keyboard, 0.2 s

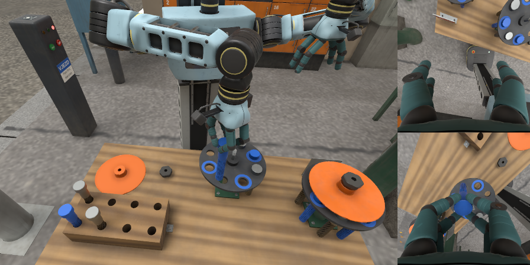R 71 366 346, -1 100 1, -54 -1 84, 7, tips 19 -12 129, 19 11 130, -19 9 130, -19 -11 130. L 361 279 597, 0 100 0, -98 0 -19, 112, tips 19 66 131, 19 -66 131, -19 -66 131, -19 66 131. Base. Camera 1441, 1 69 72, 100 -2 0

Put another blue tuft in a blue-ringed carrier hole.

R> d39 w3 x7
